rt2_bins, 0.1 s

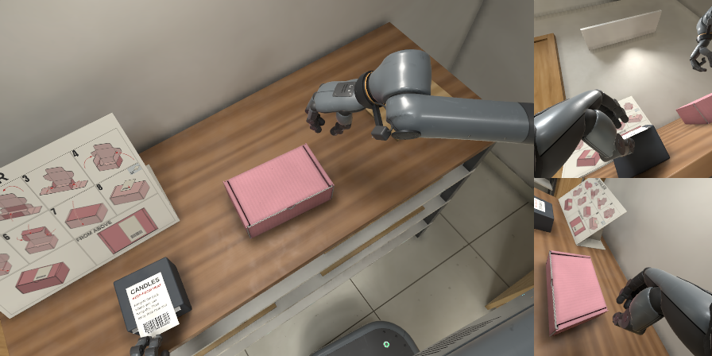R 555 -71 192, 9 0 -100, 75 65 7, 16, tips 17 31 124, 25 63 124, 6 63 124, -13 40 67. L 323 408 92, 81 -32 -49, -52 -1 -86, 29, tips 17 -24 123, 26 -70 124, 6 -70 124, -13 -40 66. Base. Camera 158 202 858, 46 -15 -88, -43 -90 -7

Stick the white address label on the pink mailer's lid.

0 128 128 128 128 128 128 212 128 128 128 128 128 128 128 128 128 128 128 128 132 127 125 128 124 128 182 128 128 128 128 128 128 128 128 128 128 128 128 128 128 128
